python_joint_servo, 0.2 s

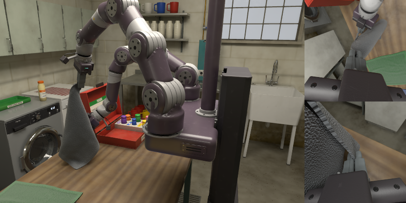R joints -4 59 20 89 -44 -40 11, 587 -54 124, 59 49 -64, 64 -77 1, 6. L joints -26 27 6 85 -1 43 -99, 528 -32 395, 30 -13 -95, -77 55 -32, 4. Torso joints 901. Base. Camera -116 814 623, 31 -91 -29, -94 -33 1
right.servo_j([-0.067, 1.023, 0.346, 1.546, -0.761, -0.702, 0.184])
right.gripper.move(0.006)
left.servo_j([-0.447, 0.468, 0.097, 1.486, -0.014, 0.756, -1.728])
left.gripper.move(0.004)
torso.move(0.901)
base.move(0.000, 0.000, 0.000)

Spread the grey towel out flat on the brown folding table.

right.servo_j([-0.116, 0.905, 0.413, 1.629, -0.514, -0.652, -0.038])
right.gripper.move(0.000)
left.servo_j([-0.430, 0.428, 0.110, 1.534, -0.016, 0.746, -1.800])
left.gripper.move(0.000)
